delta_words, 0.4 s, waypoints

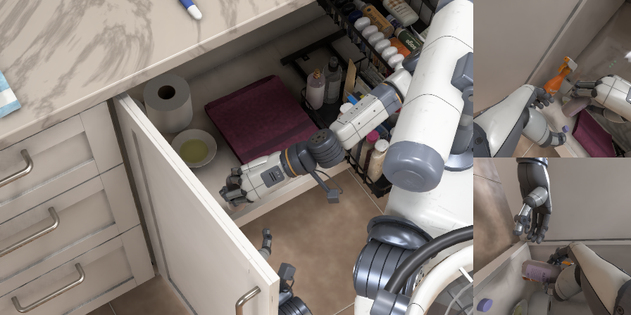R -37 1426 819, -59 70 40, -67 -15 -73, 32, tips 15 23 124, 24 71 126, 7 69 125, -10 43 56, -22 42 51. L -17 1471 734, 7 28 96, 100 1 -7, 66, tips 15 -6 125, 21 -87 125, 4 -87 125, -12 -88 122, -28 -90 109. Camera 1585, -2 85 53, 100 2 0

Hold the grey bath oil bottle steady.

R right 19 up 2 near 33 tipaway 2 ccw 14 tipleft 4 close 15t502527492i498485496m499487495r500500500l500500500 L open 1t500500500i500499500m500500499r500500500l500500500
